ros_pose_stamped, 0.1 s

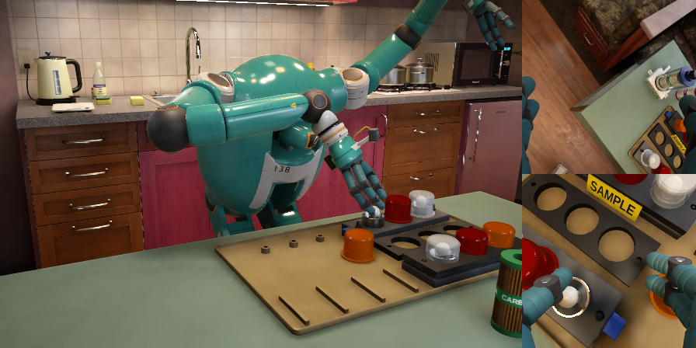R 542 -67 98, 50 37 -78, 60 -80 0, 68, tips 0 -43 146, 12 42 147, -12 42 147. L 397 495 431, 60 19 -78, 65 -68 34, 126, tips 0 75 145, 12 -74 147, -12 -74 147. Base. Camera 1233 -755 418, -83 49 -27, 50 86 1
right_pose: {position: {x: 0.5423, y: -0.0675, z: 0.0977}, orientation: {x: -0.897, y: -0.297, z: -0.312, w: 0.101}}
right_gripper: {position: 0.0677}
right_thumb: {thumb_x: 0.0000, thumb_y: -0.0430, thumb_z: 0.1457}
right_index: {index_x: 0.0115, index_y: 0.0417, index_z: 0.1470}
right_middle: {middle_x: -0.0115, middle_y: 0.0420, middle_z: 0.1468}
left_pose: {position: {x: 0.3971, y: 0.4948, z: 0.4307}, orientation: {x: 0.854, y: 0.399, z: 0.331, w: 0.044}}
left_gripper: {position: 0.1261}
left_thumb: {thumb_x: 0.0000, thumb_y: 0.0751, thumb_z: 0.1454}
left_index: {index_x: 0.0115, index_y: -0.0741, index_z: 0.1465}
left_middle: {middle_x: -0.0115, middle_y: -0.0741, middle_z: 0.1465}
base: {forward: 0.0000, left: 0.0000, turn_left: 0.000}

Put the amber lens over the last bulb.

right_pose: {position: {x: 0.5622, y: -0.1152, z: 0.0927}, orientation: {x: -0.903, y: -0.277, z: -0.314, w: 0.094}}
right_gripper: {position: 0.0686}
right_thumb: {thumb_x: 0.0000, thumb_y: -0.0436, thumb_z: 0.1457}
right_index: {index_x: 0.0115, index_y: 0.0421, index_z: 0.1470}
right_middle: {middle_x: -0.0115, middle_y: 0.0423, middle_z: 0.1469}
left_pose: {position: {x: 0.3971, y: 0.4950, z: 0.4307}, orientation: {x: 0.854, y: 0.399, z: 0.331, w: 0.043}}
base: {forward: -0.0001, left: 0.0000, turn_left: 0.000}
